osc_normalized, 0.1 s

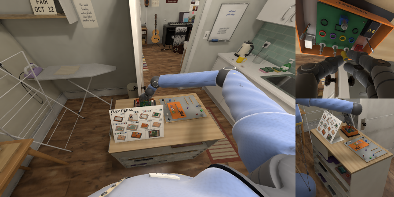R 840 -66 112, 49 17 -86, -16 98 10, 2, tips 0 -13 177, 15 13 180, -15 8 177. Base. Camera 138 -17 869, 68 -9 -73, -13 -99 0

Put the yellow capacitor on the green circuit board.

[0.005, 0.001, -0.048, 0.002, 0.030, 0.002, 1.00, 0.000, 0.000, 0.000, 0.000, 0.000, 0.000, 0.000, 0.000, 0.000, 0.000, 0.000, 0.000]
